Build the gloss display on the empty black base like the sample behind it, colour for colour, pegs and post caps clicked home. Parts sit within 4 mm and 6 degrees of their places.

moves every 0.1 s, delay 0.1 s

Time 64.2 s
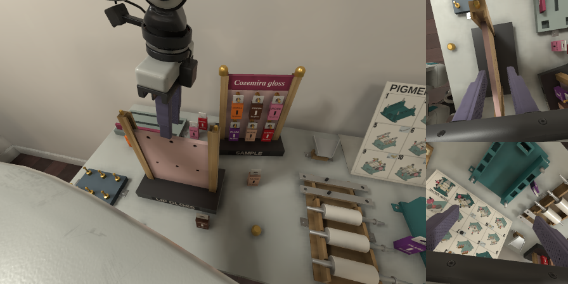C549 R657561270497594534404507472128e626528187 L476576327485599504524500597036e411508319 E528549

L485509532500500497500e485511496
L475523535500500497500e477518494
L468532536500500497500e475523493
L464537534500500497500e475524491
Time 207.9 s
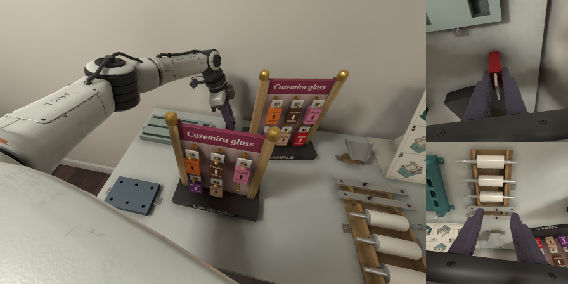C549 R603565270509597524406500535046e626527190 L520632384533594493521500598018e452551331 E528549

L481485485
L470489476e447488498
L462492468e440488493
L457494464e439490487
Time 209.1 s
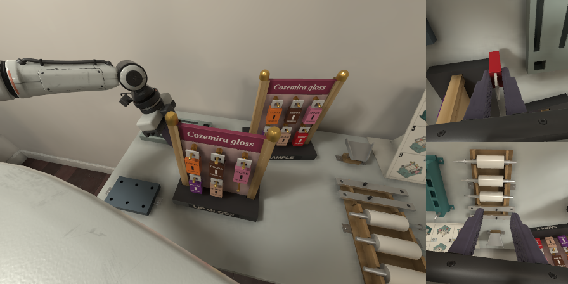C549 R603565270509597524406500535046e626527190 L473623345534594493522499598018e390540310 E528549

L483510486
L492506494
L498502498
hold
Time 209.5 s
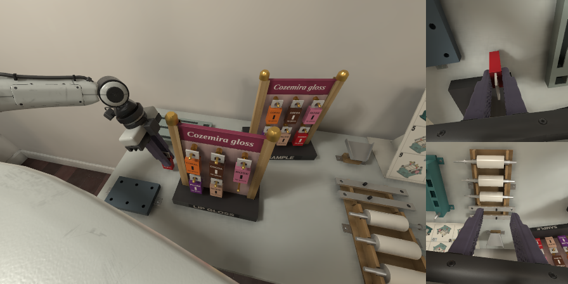C549 R603565270509597524406500535046e626527190 L465627339534594493522500597018e383540303 E528549

hold
L500505501
L500510501
L500511500
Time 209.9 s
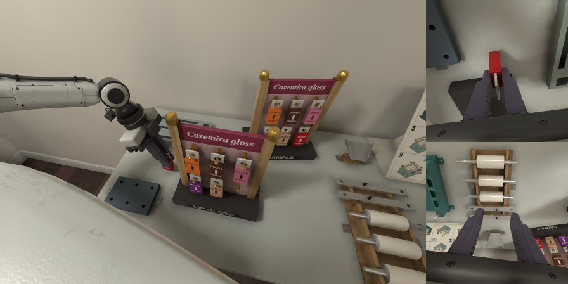C549 R603565270509597524406500535046e626527190 L465629339534594492523500597018e384540304 E528549

L499509500
L499505500
hold
hold
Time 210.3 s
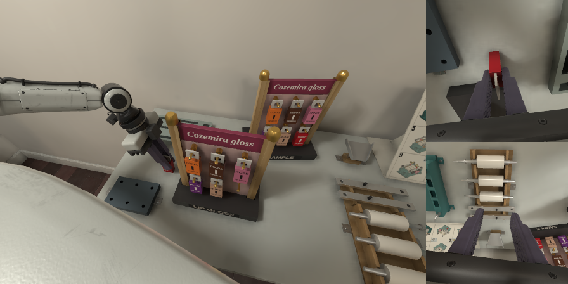C549 R603565270509597524406500535046e626527190 L465632339534594492523500597018e384541305 E528549

L500500500500500500529
hold
hold
hold
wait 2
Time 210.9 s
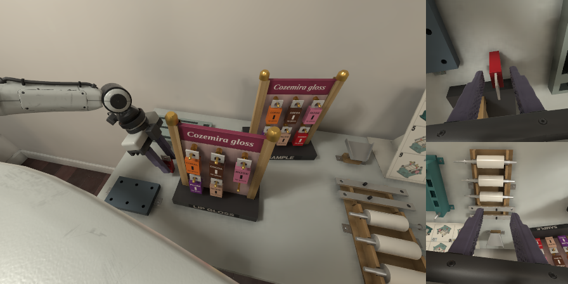C549 R603565270509597524406500535046e626527190 L465632339534594492523500597045e384541304 E528549

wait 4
L499495500
L497486500
L495476501
L493468502
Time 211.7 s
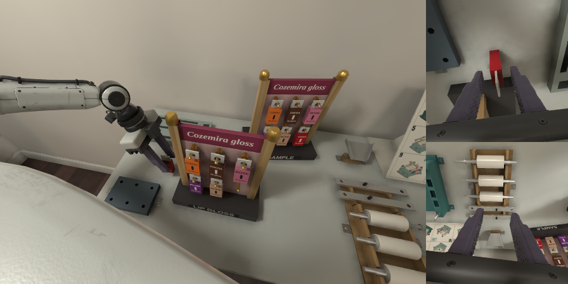C549 R603565270509597524406500535046e626527190 L464629339534594492523500597047e383540303 E528549

L493463501
L496462501
L498467500
L499476500
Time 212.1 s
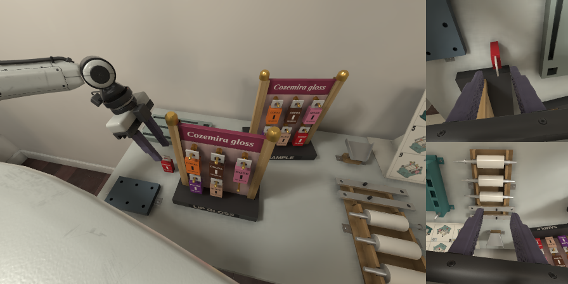C549 R603565270509597524406500535046e626527190 L462616339534594493522499597047e380538299 E528549

L500486501
L500494500
hold
hold
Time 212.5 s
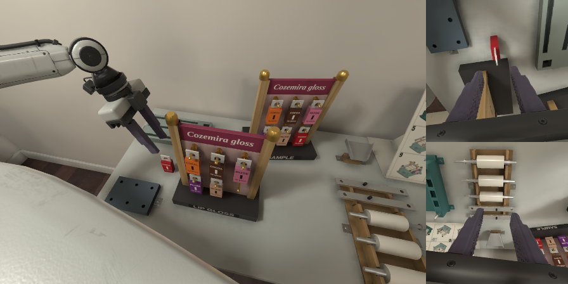C549 R603565270509597524406500535046e626527190 L461606339534594492523500597047e380537298 E528549

hold
B496500502
B485500508
B469500517
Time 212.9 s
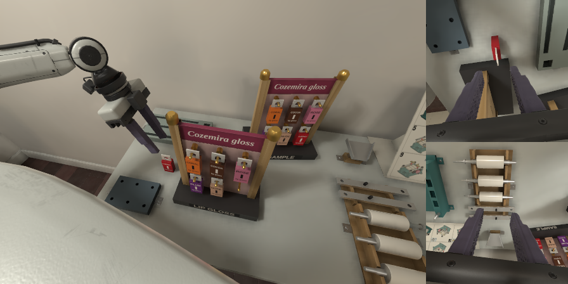C549 R603565270509597524406500535046e626527190 L461606339534594492523500597047e380537299 E528549

L499499498 B456499524
R498498498 L498499498 B448498528
B446498529
B450499527
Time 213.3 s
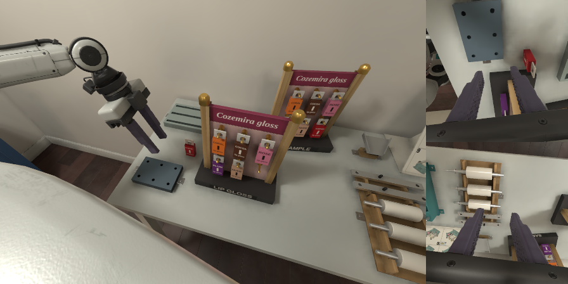C549 R603565270509597524406500535046e627527190 L461607339534594492523500597047e380537298 E528549

B460500522
B474500514
L502501502 B490499506
hold
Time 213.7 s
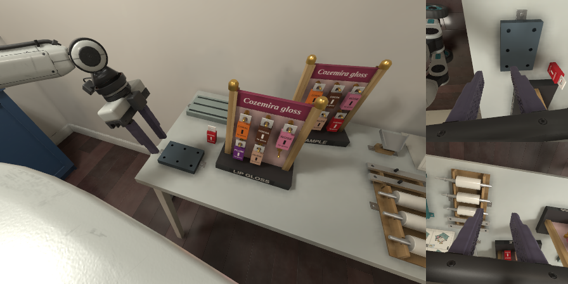C549 R603565270509597524406500535046e627527191 L462606340534594493523499597047e380537300 E528549

hold
R500500500
hold
hold
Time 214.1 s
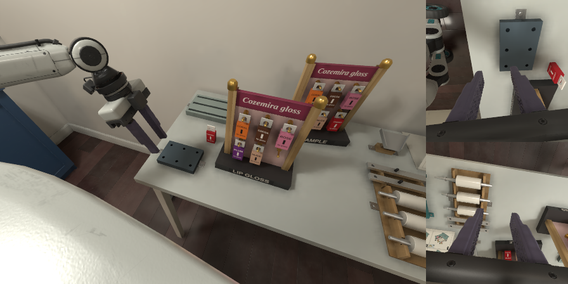C549 R603565270509597524406500535046e626527190 L462607339534594492523500597047e380537299 E528549

hold
L507497505501494497512
L514494511503487495500
L520492516504481492500
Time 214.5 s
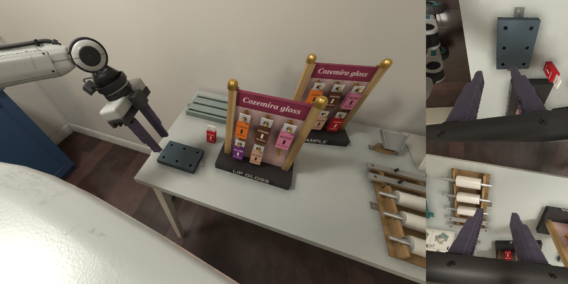C549 R603565270509597524406500535046e626527190 L463606340536593494519499598047e379537298 E528549

L525490521505477490500
L527489523506474489500
L527488523507473489500
L526488524507473489500
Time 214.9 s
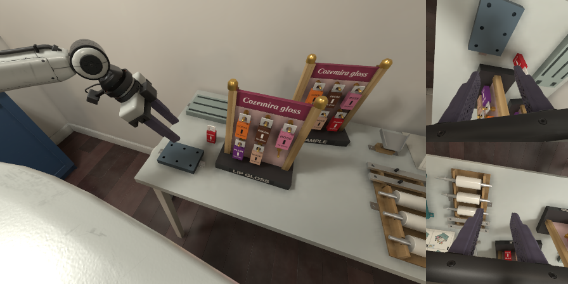C549 R603565270509597524406500535046e626527190 L474601350547586518480490597059e379537298 E528549

L526487524506473488500
L525487524506473488500
L524487524506473489500
L524487524506473488500
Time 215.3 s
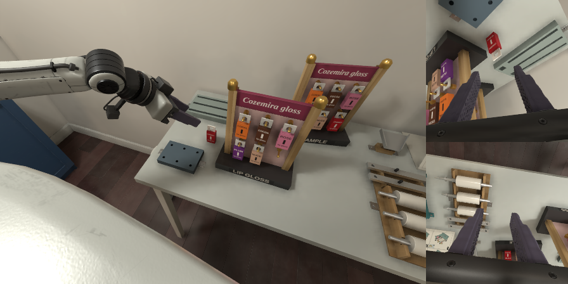C549 R603565270509597524406500535046e626527190 L486596360548575546441489580059e382538302 E528549

L524487523506473488500
L522487522506474489500e533508531
L519487521506476490500e536509529
L514490516505481492500e531509522
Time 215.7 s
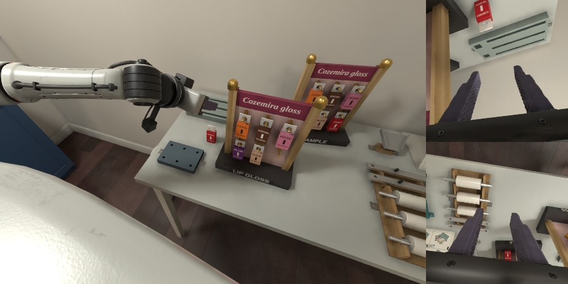C549 R603565270509597524406500535046e626527190 L496590370537563569414495551059e395542315 E528549

L510494510503487494500e521507514
L504497505502494497500e512501507
L501499501501498499500e502500502
hold
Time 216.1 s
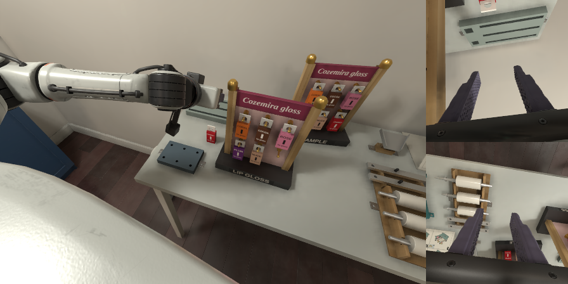C549 R603565270509597524406500535046e626527190 L500588374529557577407500536059e405544321 E528549

hold
L500512500
L500523500
L500529500
